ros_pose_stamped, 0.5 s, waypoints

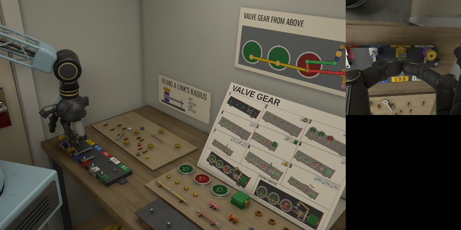R 614 149 53, 7 11 -99, 53 84 13, 0, tips 0 -14 158, 30 100 173, 0 8 161, -30 100 173. Base. Camera -212 -430 612, 87 23 -44, 26 -97 1
pose: {position: {x: 0.6143, y: 0.1485, z: 0.0532}, orientation: {x: 0.276, y: 0.959, z: 0.061, w: 0.017}}
gripper: {position: 0.0000}
thumb: {thumb_x: 0.0000, thumb_y: -0.0143, thumb_z: 0.1579}
index: {index_x: 0.0303, index_y: 0.0997, index_z: 0.1734}
middle: {middle_x: 0.0000, middle_y: 0.0076, middle_z: 0.1607}
ring: {ring_x: -0.0303, ring_y: 0.1001, ring_z: 0.1732}
base: {forward: 0.0000, left: 0.0000, turn_left: 0.000}

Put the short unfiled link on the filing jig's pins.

pose: {position: {x: 0.6157, y: 0.1495, z: 0.0457}, orientation: {x: 0.271, y: 0.960, z: 0.061, w: 0.016}}
thumb: {thumb_x: 0.0000, thumb_y: -0.0093, thumb_z: 0.1554}
index: {index_x: 0.0303, index_y: 0.0957, index_z: 0.1755}
middle: {middle_x: 0.0000, middle_y: -0.0019, middle_z: 0.1552}
ring: {ring_x: -0.0303, ring_y: 0.0956, ring_z: 0.1757}
